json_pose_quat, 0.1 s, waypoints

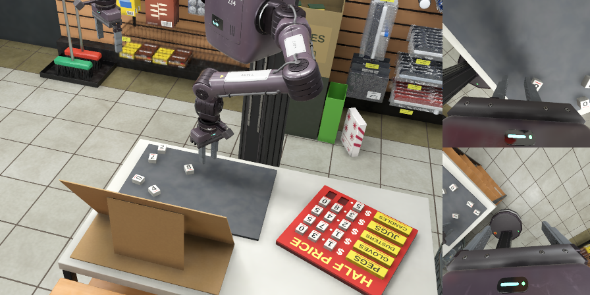R 463 -202 331, 0 0 -100, 0 -100 0, 110. L 364 216 63, 0 1 -100, 100 -3 0, 35. Base. Camera 1156 1171 1084, -52 -59 -62, -77 63 5
{"right": {"position": [0.463, -0.202, 0.331], "rotation": [0.001, 1.000, 0.000, -0.001], "gripper": 0.110}, "left": {"position": [0.364, 0.216, 0.063], "rotation": [0.004, -0.718, -0.696, 0.000], "gripper": 0.035}, "base": [0.000, 0.000, 0.000]}

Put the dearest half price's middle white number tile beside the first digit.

{"right": {"position": [0.463, -0.203, 0.331], "rotation": [0.000, 1.000, 0.000, 0.000]}, "left": {"position": [0.407, 0.103, 0.064], "rotation": [0.000, -0.854, -0.519, -0.001]}}
